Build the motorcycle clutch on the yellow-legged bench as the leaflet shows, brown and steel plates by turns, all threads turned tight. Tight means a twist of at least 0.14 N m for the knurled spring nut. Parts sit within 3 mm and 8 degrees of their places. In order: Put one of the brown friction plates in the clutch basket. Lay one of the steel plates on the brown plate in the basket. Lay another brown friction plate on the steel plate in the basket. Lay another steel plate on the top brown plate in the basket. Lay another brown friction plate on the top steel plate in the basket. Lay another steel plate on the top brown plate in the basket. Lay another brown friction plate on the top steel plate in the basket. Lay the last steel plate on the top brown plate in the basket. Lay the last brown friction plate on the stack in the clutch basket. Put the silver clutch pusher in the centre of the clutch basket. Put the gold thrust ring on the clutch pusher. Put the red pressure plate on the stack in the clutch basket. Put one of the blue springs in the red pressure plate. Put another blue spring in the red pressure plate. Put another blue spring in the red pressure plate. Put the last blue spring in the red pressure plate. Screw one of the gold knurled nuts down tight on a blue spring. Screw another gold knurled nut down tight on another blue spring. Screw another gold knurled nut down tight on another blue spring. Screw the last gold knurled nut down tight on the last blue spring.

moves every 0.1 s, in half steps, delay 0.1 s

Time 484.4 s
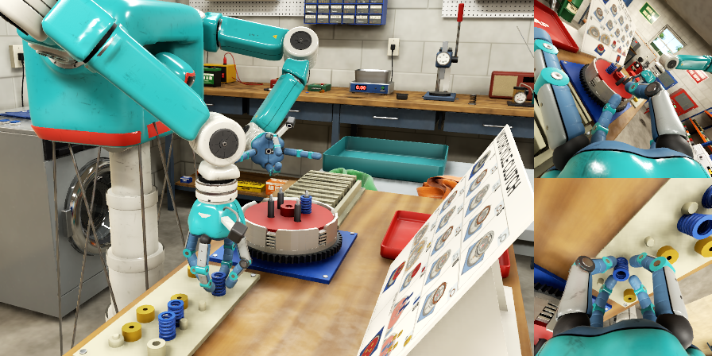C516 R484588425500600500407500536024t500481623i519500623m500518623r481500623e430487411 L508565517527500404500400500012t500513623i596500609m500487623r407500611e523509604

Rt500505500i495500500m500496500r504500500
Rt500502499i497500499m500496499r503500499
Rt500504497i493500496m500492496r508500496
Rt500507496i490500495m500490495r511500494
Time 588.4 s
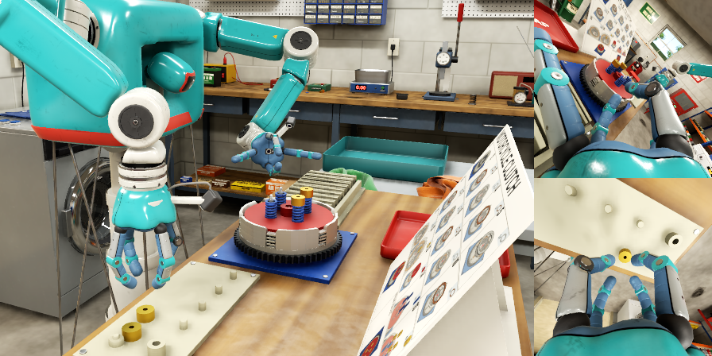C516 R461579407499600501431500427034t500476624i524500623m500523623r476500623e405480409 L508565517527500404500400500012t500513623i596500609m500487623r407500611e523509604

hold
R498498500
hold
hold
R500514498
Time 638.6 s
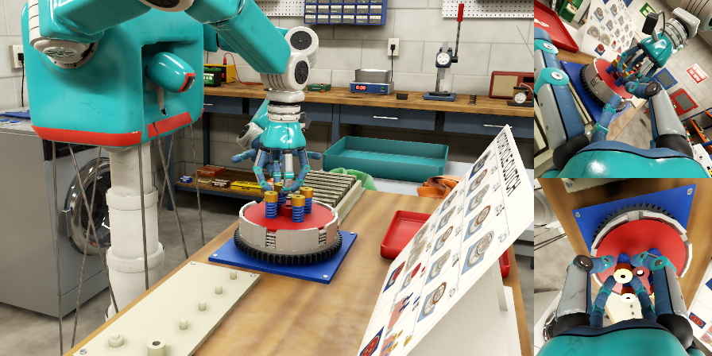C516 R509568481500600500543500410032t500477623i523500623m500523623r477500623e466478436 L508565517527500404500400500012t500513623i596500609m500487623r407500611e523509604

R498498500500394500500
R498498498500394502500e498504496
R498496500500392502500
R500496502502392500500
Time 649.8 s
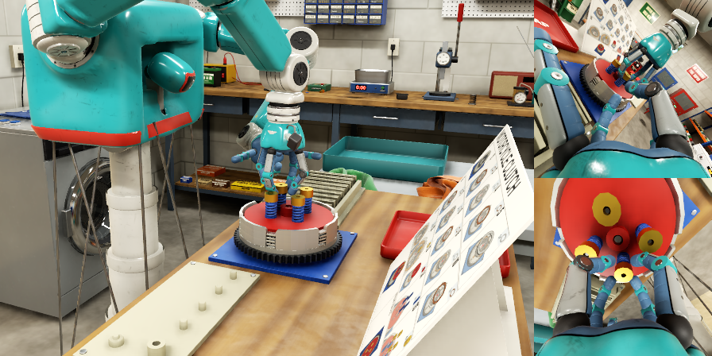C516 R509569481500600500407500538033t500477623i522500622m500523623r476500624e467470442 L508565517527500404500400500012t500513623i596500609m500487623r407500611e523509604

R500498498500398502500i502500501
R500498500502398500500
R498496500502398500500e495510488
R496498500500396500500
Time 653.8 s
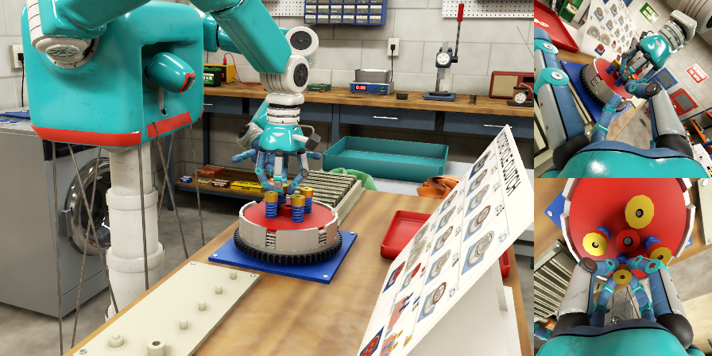C516 R508569481500600500407500538019t500484622i515500623m500516623r483500623e467471441 L508565517527500404500400500012t500513623i596500609m500487623r407500611e523509604

R500496504500610498500
R500496504500610498500
R500496504500610500500
R500496504500610500500
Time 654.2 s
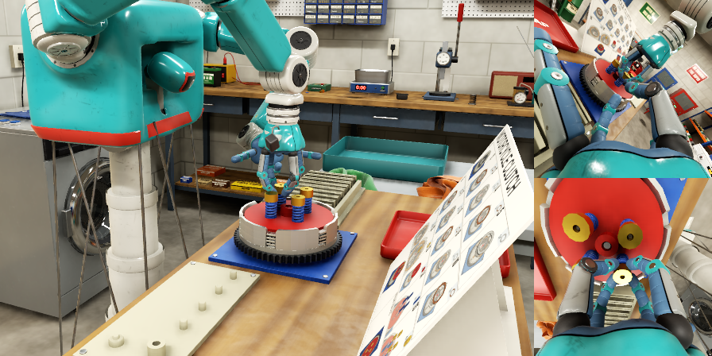C516 R508569481500600500465500594019t500483622i515500623m500516623r483500623e468467444 L508565517527500404500400500012t500513623i596500609m500487623r407500611e523509604

R500496504498608498500t500509496i485501492m500485492r515501493e506476530
R500496504498600498500t500504498i493500497m500493497r507500497
R500496502500586500500t500499500i501500500m500501500r499500500
R500496502502556500500t500498500i502500500m500502500r499500500
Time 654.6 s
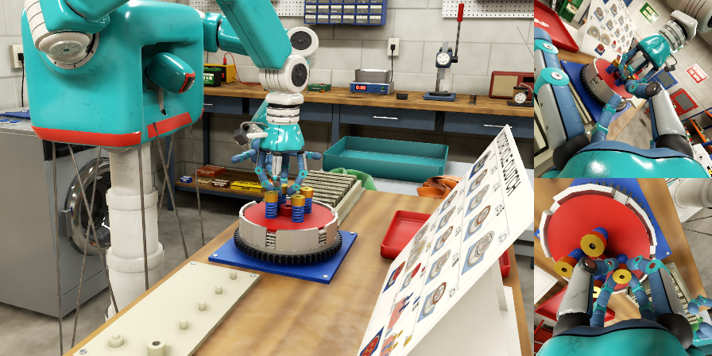C516 R508569481500600500538500592021t500482623i516500623m500516623r482500623e469463450 L508565517527500404500400500012t500513623i596500609m500487623r407500611e523509605

R500496502500522500500t500497500i503500500m500503500r498500500
Rt500497500i503500500m500504500r496500500
Ri503500500
Rr496500500
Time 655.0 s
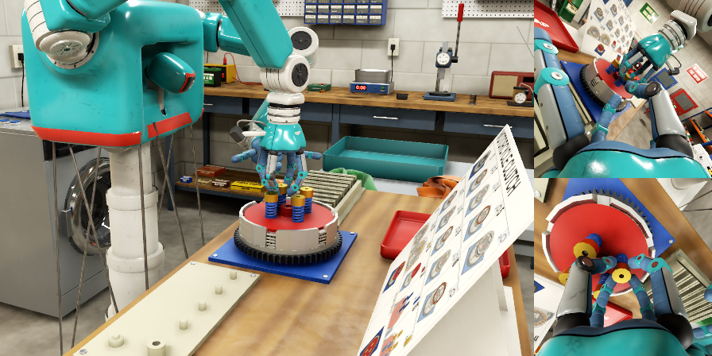C516 R509569481500600500547500588028t500479623i520500623m500520623r481500623e470463451 L508565517527500404500400500012t500513623i596500609m500487623r407500611e523509605

R500496500500496500500t500500499r495500500
R500496500500470500500
R500498500500440500500t500501500r495500501
R500498502502416500500r494500501
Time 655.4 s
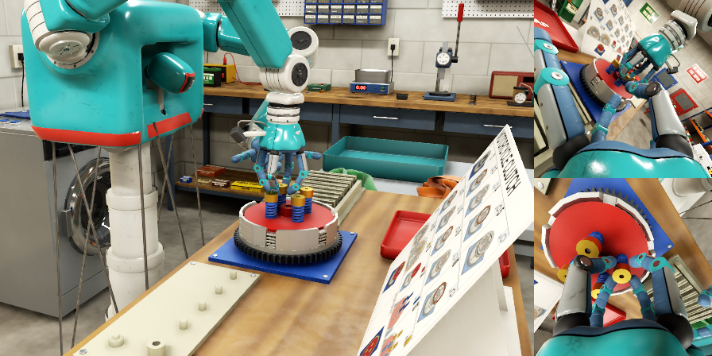C516 R508569481500600500526500596029t500479622i521500623m500521623r480500622e469464449 L508565517527500404500400500012t500513623i596500609m500487623r407500611e523509605

R500498500502402500500r494500501
R498498498500398500500i502500500m500501500r499500500
R498498500500396500500t500499500m500502500r501500500
R498496502500396500500t500498500
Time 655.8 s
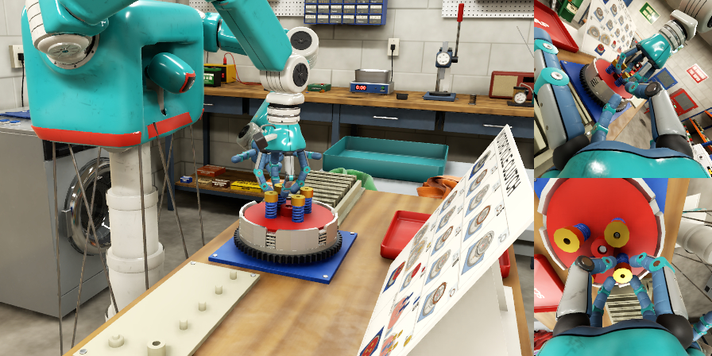C516 R509569481500600500452500588029t500479623i522500623m500522623r475500623e468468444 L508565517527500404500400500012t500513623i596500609m500487623r407500611e523509604

R498498500500398500500
R498498500500396500500i501500500e497512488
R498498500502396500500t500499501
R500496498500396500500
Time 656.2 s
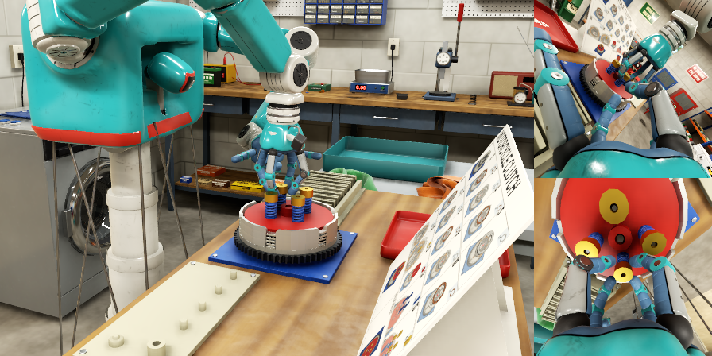C516 R509569481500600500404500529032t500477623i521500623m500523623r476500623e467471441 L508564517527500404500400500012t500513623i596500609m500487623r407500611e523509605

R500498498500396500500
R498498500500396500500
R498498502500398500500e497510492
R498496500500398502500
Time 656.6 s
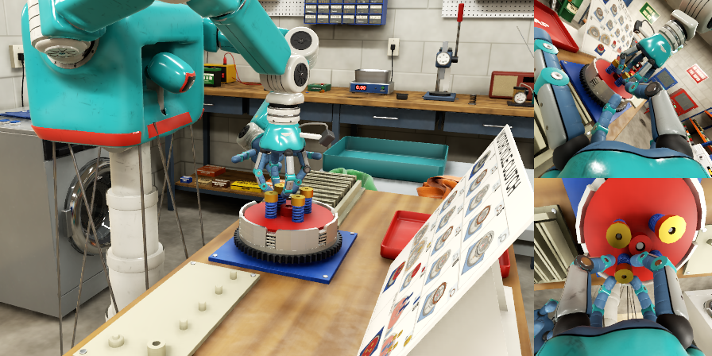C516 R509569481500600500412500453033t500477623i523500623m500523623r477500623e467474438 L508565517527500404500400500012t500513623i596500609m500487623r407500611e523509604

R498496500502396502500
R498498500502396500500
R498498500500396500500e500508496
R502500500500396500500
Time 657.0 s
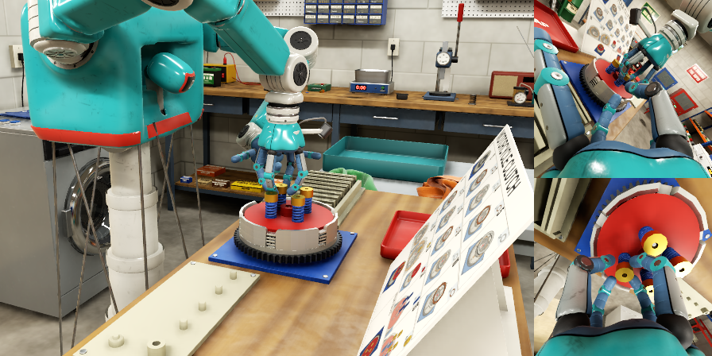C516 R508569481500600500471500404030t500477623i521500623m500520622r477500623e466477436 L508564517527500404500400500012t500513623i596500609m500487623r407500611e523509605

R502500500500396502500m500504501
R500498498502396500500m500502500
R498496500502396500500m500501500e500506498
R496498502500396500500
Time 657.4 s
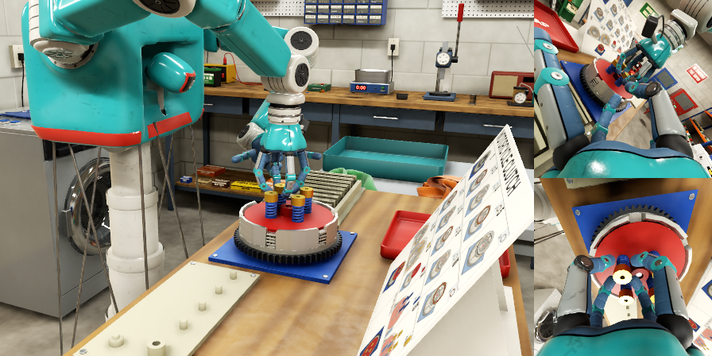C516 R509569481500600500556500417034t500477623i523500623m500523623r477500623e466479435 L508565517527500404500400500012t500513623i596500609m500487623r407500611e523509604

R498498502500396500500
R498498500500398502500
R500496500500398500500
R504498500500396500500m500502501e500506498
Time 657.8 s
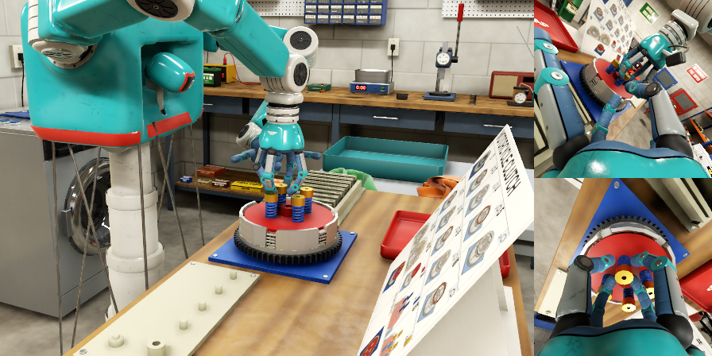C516 R508569481500600500595500470032t500477623i523500623m500521622r479500622e465481434 L508564517527500404500400500012t500513623i596500609m500487623r407500611e523509604

R502500498502398502500t500505500i496500500r502500501
R498498500502418502500t500506500i495500500
R496498500500444500500t500506500i495500500r504500500
R498498502500490500500t500506500i495500500r505500500
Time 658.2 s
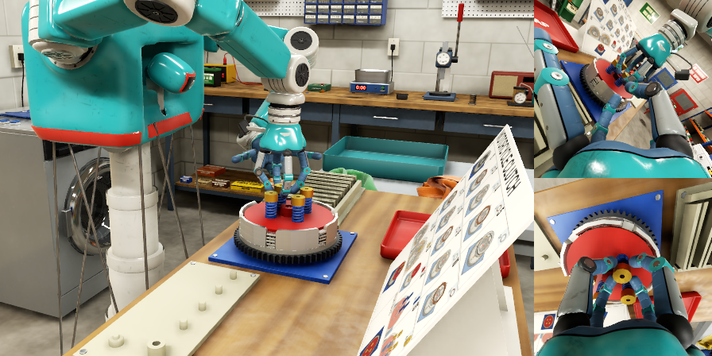C516 R509569481500600500595500530028t500482624i519500623m500523623r480500623e465483433 L508565517527500404500400500012t500513623i596500609m500487623r407500611e523509605

R500496502500536500500i495500500r505500500e502494504
R500496500500572498500t500501499i494500500r500500499
R498498502498596498500t500504498i497500499m500498499r503500499
R498498502500606500500t500509496i491500495m500491497r509500496e502490506
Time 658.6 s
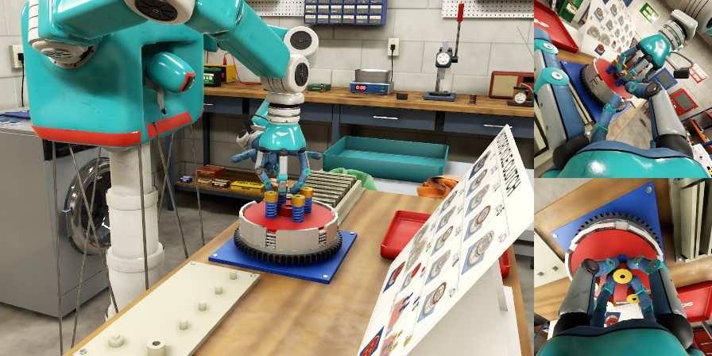C516 R508569481500600500599500483026t500483624i516500624m500522623r481500623e465481434 L508565517527500404500400500012t500513623i596500609m500487623r407500611e523509604

R500498500500606500500t500513494i485500491m500486494r517500492
R502498498498608498500t500514493i483500490m500487494r522500488
R500496498498608498500
R500496498500606498500e500490504
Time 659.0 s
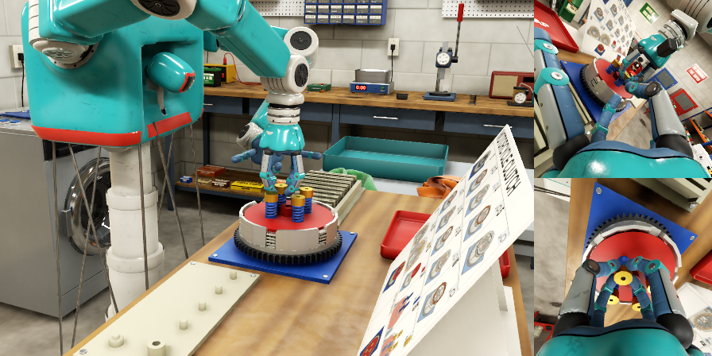C516 R509569482500600500556500417019t500486623i514500622m500519622r482500623e466480435 L508565517527500404500400500012t500513623i596500609m500487623r407500611e523509604

R500496496500606500500t500512494
R498496496500608500500m499487494r520500490
R496496498498608498500e503488508
R496496498498606500500
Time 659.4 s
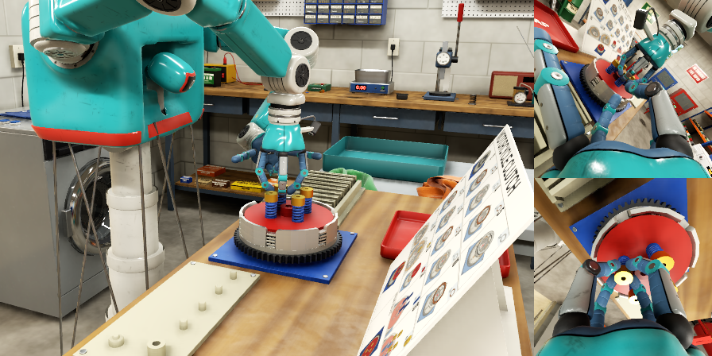C516 R509569481500600500479500402019t500486623i514500623m500519622r483500623e466477436 L509565517527500404500400500012t500513623i596500609m500487623r407500611e523509604

R496496498500606500500
R494496500500606500500e503484510
R494496500498606500500
R494496502498606500500
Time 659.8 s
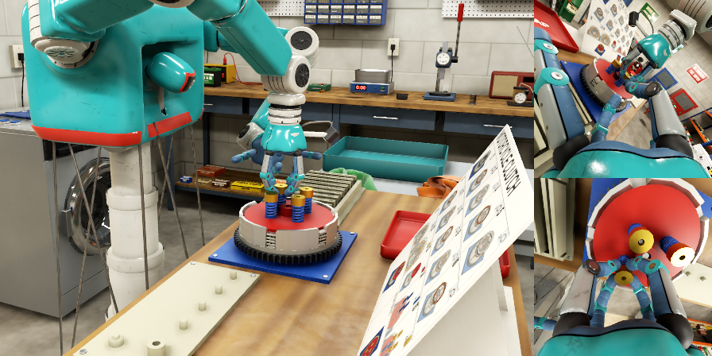C516 R509569481500600500415500447019t500486623i515500623m500519622r483500623e467475438 L509565517527500404500400500012t500513623i596500609m500487623r407500611e523509604

R492496503500608500500
R492496503500608500500i483499490m499487494r520499489
R494496504500606500500i482499490m499487494r520499489e505482516
R494494506500606500500i482499490m499487494r519499489
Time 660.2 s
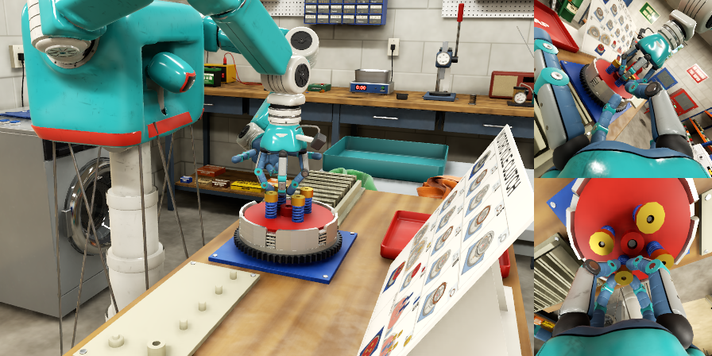C516 R509570480500600500403500525019t500486623i515500623m500519622r483500623e467472440 L509565517527500404500400500012t500513623i596500609m500487623r407500611e523509604

R494494506500606500500i482499490m499487494r520499489
R494496506500606500500i482499490m499487494r520499489
R497494508500606500500i482499490m498487495r519499490
R497494508500608500500i482499490m498487495r519499490e508478527
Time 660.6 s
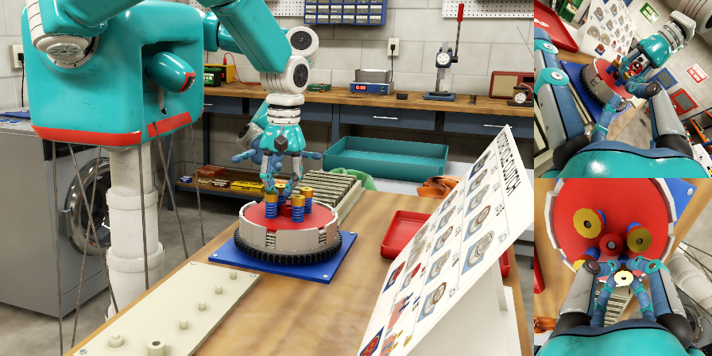C516 R509569480500600500451500587019t500486623i515500623m500519622r483500623e468469443 L508565517527500404500400500012t500513623i596500609m500487623r407500611e523509604

R499494508500604500500i482499490m498488495r519499490e508478527
R499494508500592500500i482499490m498487494r519499490
R501494508500576498500i482499490m498488494r519499489
R501494508500544498500i482499490m498487494r520499489
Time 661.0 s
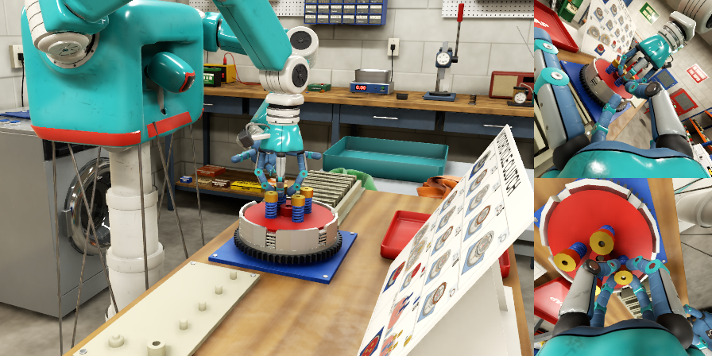C516 R508570480500600499518501598019t500486623i515500623m500519622r483500623e469464448 L508565517527500404500400500012t500513623i596500609m500487623r407500611e523509604

R501494508500516500500i482498490m498487494r520498489
R501494508502504500500i482498490m498488495r519498490
Ri482498490m498488495r519498490
Rt500509495i486499492m499491496r515499492
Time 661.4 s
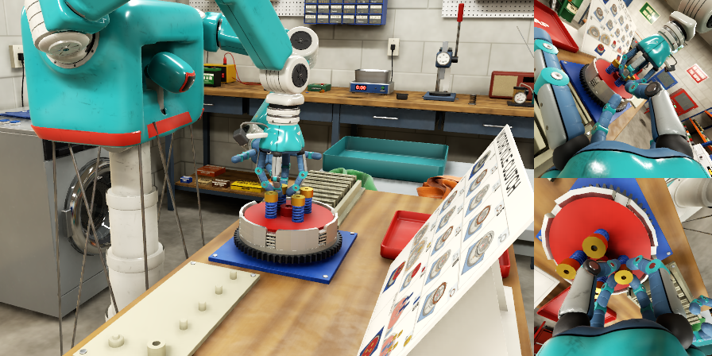C516 R508569480500600500525500597019t500486623i515500623m500518622r483500623e469464448 L508565517527500404500400500012t500513623i596500609m500487623r407500611e523509604

Rt500503499i495500498m500497499r505500498
R501492508500496500500t500499500i501500500m500501500r499500500
R501492508500484500500t500498500i502500500m500502500r498500500
R501492508502468500500t500498499i503500500m500504500r497500500
R500492504502448500500t500498499i503500500m500505500r496500500
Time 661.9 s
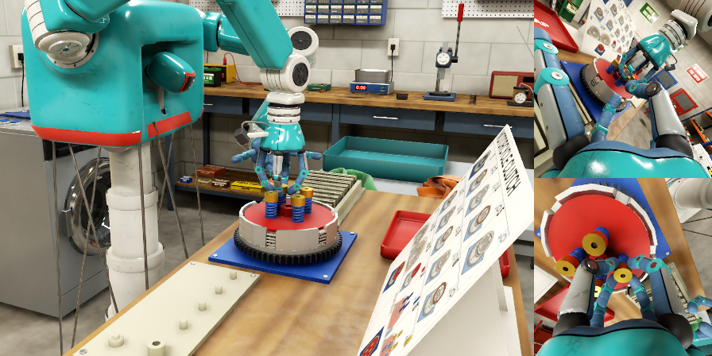C516 R509569481500600499517501598025t500481625i518500623m500519622r481500623e469465447 L508565517527500404500400500012t500513623i596500609m500487623r407500611e523509604

R500492502500434498500t500496498i505500500m500505501r495500500
R500494502500434500500t500496498m500502501r497500500
R498494502500444500500t500497499m500500501
R498496500500468500500t500499500
